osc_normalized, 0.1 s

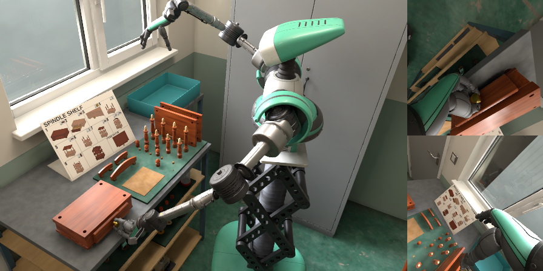R 556 -169 571, 0 0 -100, 100 0 0, 96, tips 15 -12 123, 21 106 124, 4 106 125, -13 107 122, -28 104 102. L 596 379 49, 92 -38 -7, 7 -2 100, 4, tips 9 -34 124, 22 -62 125, 7 -45 69, -10 -41 63, -22 -40 56. Base. Camera 163 1240 1112, 10 -82 -57, -99 -14 3

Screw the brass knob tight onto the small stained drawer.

[0.000, 0.000, 0.000, 0.000, 0.000, 0.000, -1.00, 0.000, 0.000, 0.000, 0.000, 0.000, 0.000, 0.000, 0.000, 0.000, 0.000, 0.000, 0.000, 0.000, 0.000, 0.000, 0.000, 0.000, 0.000, 0.000, 0.000, 0.000, 1.00, 0.001, -0.006, 0.008, 0.004, 0.003, 0.006, 0.000, 0.000, 0.000, 0.000, 0.000, 0.000, 0.000, 0.000, 0.000, 0.000, 0.000, 0.000]
